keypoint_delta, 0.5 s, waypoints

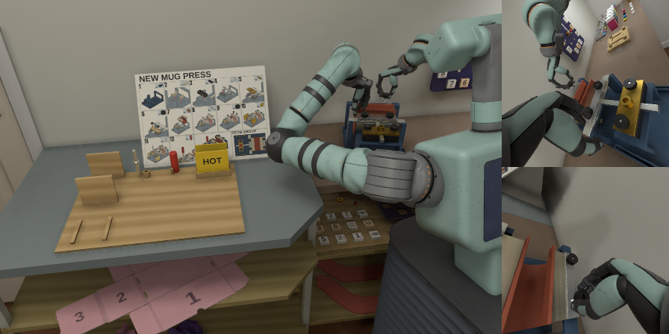R 447 543 1277, 0 100 0, -65 0 76, 16, tips 12 25 104, 17 53 105, 3 55 105. L 313 514 1104, -1 100 0, -65 0 -76, 33, tips 13 -17 104, 18 -63 106, 3 -62 105. Base. Camera 688, -2 54 84, 100 3 0

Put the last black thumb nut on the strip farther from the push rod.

R498506500484500508516500492t501513496i500495499m501494498 L499501499498499497504499504t500500500i500500500m500499501 B500500500
